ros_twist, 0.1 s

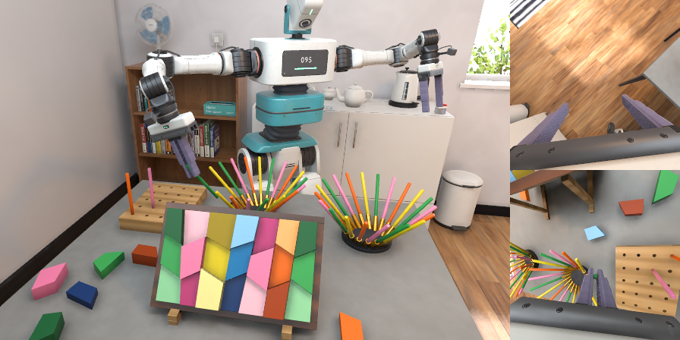R 438 -538 191, 16 31 -94, -68 -66 -33, 9. L 387 451 291, 24 9 -97, 34 -94 0, 128. Base. Camera 1362 -763 598, -84 38 -39, 41 91 1

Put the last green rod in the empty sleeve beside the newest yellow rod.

right_twist: {linear: {x: 0.037, y: 0.062, z: -0.075}, angular: {x: 0.19, y: 0.07, z: 0.01}}
right_gripper: {position: 0.000}
left_twist: {linear: {x: 0.000, y: 0.000, z: 0.000}, angular: {x: 0.00, y: 0.00, z: 0.00}}
left_gripper: {position: 0.128}
cmd_vel: {linear: {x: 0.000, y: 0.000}, angular: {z: 0.00}}
